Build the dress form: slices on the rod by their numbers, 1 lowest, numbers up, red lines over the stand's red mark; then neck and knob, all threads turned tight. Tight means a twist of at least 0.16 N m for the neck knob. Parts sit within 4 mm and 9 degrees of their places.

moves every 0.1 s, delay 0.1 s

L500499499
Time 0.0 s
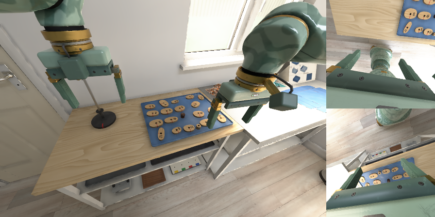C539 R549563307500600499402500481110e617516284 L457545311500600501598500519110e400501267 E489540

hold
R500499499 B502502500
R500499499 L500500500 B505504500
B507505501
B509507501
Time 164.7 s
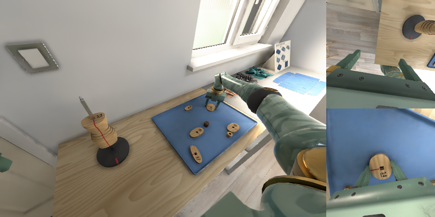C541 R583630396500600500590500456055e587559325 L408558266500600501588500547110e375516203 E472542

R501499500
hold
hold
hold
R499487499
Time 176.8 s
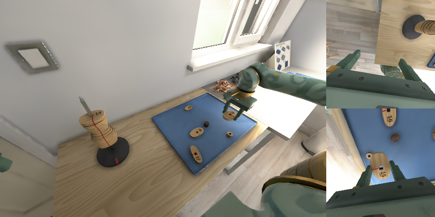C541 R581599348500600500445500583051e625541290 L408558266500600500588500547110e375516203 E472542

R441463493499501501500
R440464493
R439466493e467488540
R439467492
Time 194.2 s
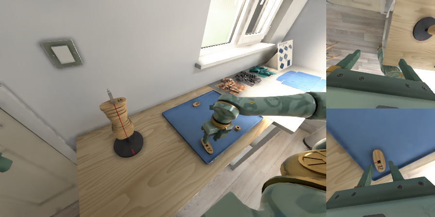C541 R556618322500600500597500524046e621543298 L408559266500600501588500547110e375516203 E472542

hold
hold
hold
R499508499
R497517498
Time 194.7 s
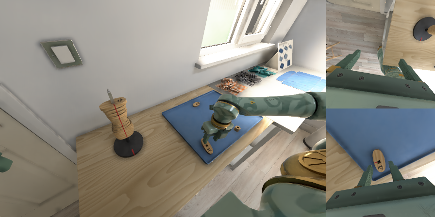C541 R556618322500600500597500524046e621543298 L408559266500600501588500547110e375516203 E472542

R497521498
R499520499
R500516499
R500512499
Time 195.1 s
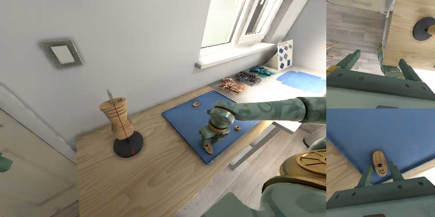C541 R555626321500600500597500524046e620547300 L408559266500600501588500547110e375516203 E472542

hold
hold
hold
R500500500500500500490
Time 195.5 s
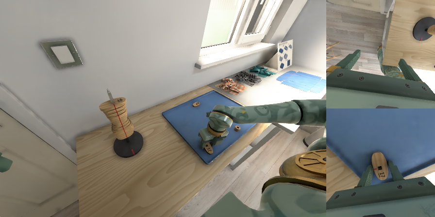C541 R554629321500600500597500524046e619549300 L408559266500600501588500547110e375516203 E472542

hold
hold
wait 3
R500488500
R499475500
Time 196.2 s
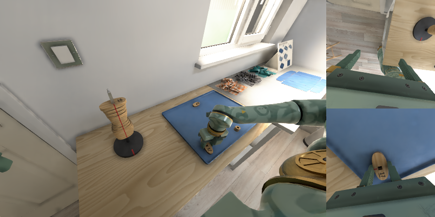C541 R554629321500600500597500524038e619549300 L408559266500600501588500547110e375516203 E472542

R494460503500496500500
R488450507500492500500
R479444512500486500500
R472444516500480500500
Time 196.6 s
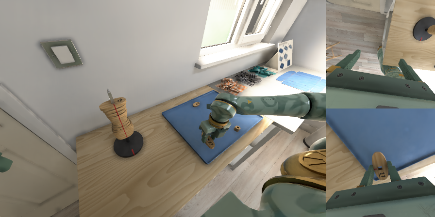C541 R552614323500600500596500530038e620545300 L408559266500600501588500547110e375516203 E472542

R466446517499476500500
R461449517499473500500
R456452516499470500500
R453454514500469500500
